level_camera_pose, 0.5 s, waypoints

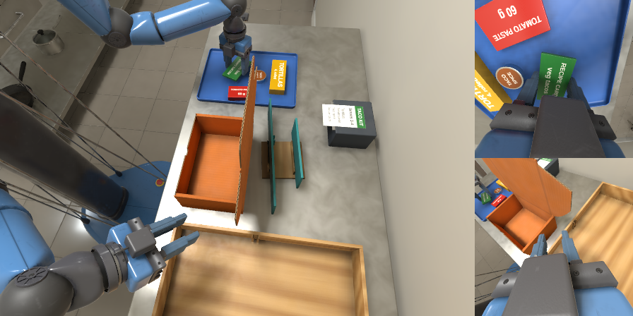R -116 475 100, 65 57 50, 60 1 -80, 32. L -27 634 696, 0 100 0, -85 0 53, 57. Base. Camera 1511, -3 88 47, 100 4 0
R471619275565557550560501420032 L493658424500600500415500553057 B500500500

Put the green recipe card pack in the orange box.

L492642403506600499410506543052
